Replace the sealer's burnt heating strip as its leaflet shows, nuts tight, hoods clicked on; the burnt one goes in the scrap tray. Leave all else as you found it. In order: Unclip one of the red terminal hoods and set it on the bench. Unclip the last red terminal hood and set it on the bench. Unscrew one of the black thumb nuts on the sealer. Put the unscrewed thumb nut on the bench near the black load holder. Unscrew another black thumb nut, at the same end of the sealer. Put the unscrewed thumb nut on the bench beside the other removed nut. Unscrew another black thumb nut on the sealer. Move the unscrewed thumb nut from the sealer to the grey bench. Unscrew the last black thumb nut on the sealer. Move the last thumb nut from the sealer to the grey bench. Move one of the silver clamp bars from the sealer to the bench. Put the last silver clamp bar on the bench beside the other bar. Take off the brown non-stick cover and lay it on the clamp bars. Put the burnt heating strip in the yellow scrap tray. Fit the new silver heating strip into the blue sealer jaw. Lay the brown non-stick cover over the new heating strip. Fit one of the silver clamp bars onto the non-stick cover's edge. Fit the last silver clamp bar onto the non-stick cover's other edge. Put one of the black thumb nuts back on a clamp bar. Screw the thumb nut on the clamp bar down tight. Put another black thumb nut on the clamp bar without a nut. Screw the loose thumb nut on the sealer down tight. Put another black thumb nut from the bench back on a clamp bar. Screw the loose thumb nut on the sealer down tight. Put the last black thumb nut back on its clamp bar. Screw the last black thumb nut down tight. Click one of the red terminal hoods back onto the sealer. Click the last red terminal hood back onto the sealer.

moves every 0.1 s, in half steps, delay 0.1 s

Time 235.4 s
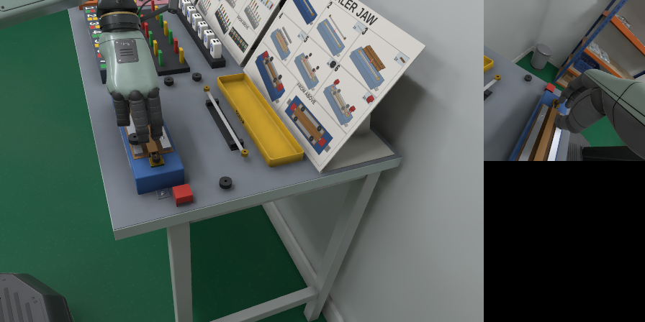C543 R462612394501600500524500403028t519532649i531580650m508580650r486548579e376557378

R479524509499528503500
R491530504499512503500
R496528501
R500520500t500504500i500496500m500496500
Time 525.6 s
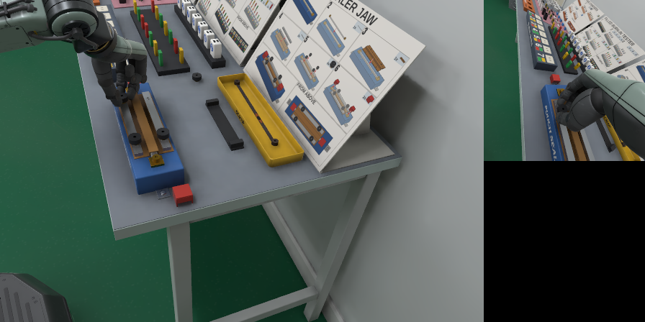C543 R443619427499600500537501593014t520540648i532573650m508572649r487551568e357563364

R498500501499556498500t501506498
R498502501500554500500t501505499i499495499m500498499
R498500501500552500500
R497500499499550498500t502508498i499494498m500497499
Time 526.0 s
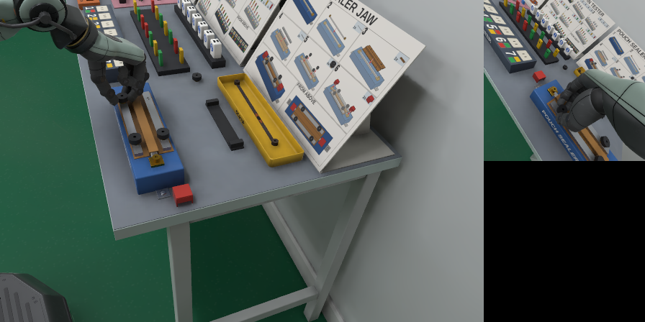C543 R443619428499600500574500568016t519538648i531574650m508573650r487551567e349564361

R498500501499548498500
R498500501499548498500t502506498m500497499
R498500501499550498500
R498500501498552501500t502508498
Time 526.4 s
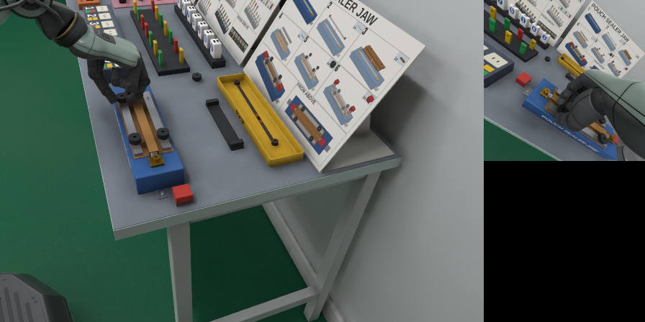C543 R442619428500600501594500535016t519539648i531574650m508573650r487551567e347564360

R498500501498556501500t502511497i498492498m500495498
R499500503498560501500t502513496i498491497m500494497
R499500503498564501500
R501500502498570501500t502512497m500495498
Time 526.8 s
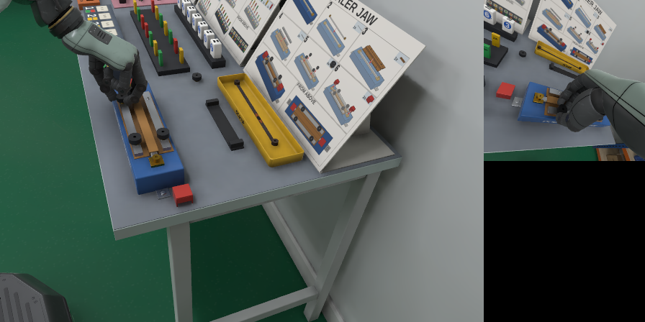C543 R442619428500600501600500493015t519539648i531574650m508573649r487551567e351564364

R501500502498576501500t502513496m500495498
R501500502498580501500t503514496i498491497m500494498
R501500502498582501500m500495498
R502500503498580501500
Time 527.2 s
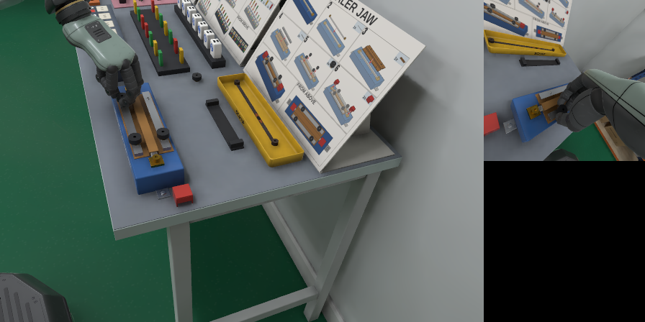C543 R443619428500600501579500439015t519539648i531573650m508572649r487551567e360562376

R502500503497566502500t501509498i499495499m500497499
R501498502497538502500t500501500i500499500m500499500
R501498502499514503500t500499500i500501500m500501500
hold
